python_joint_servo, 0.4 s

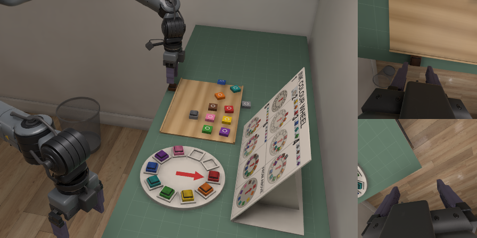R joints -14 -1 3 112 -1 -98 -2, 349 -258 957, 0 0 -100, 0 -100 0, 94. L joints -46 23 31 98 -58 -44 58, 97 492 860, 0 0 -100, 32 -95 0, 46. Torso joints 643. Base. Camera 790 -589 1641, -41 68 -61, 85 53 2
right.servo_j([-0.248, -0.014, 0.044, 1.950, -0.014, -1.702, -0.032])
right.gripper.move(0.094)
left.servo_j([-0.801, 0.403, 0.547, 1.710, -1.016, -0.776, 1.014])
left.gripper.move(0.046)
torso.move(0.643)
base.move(0.000, 0.000, 0.000)

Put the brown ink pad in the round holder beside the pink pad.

right.servo_j([-0.248, -0.013, 0.044, 1.950, -0.014, -1.702, -0.032])
left.servo_j([-0.797, 0.396, 0.558, 1.687, -1.008, -0.768, 1.023])
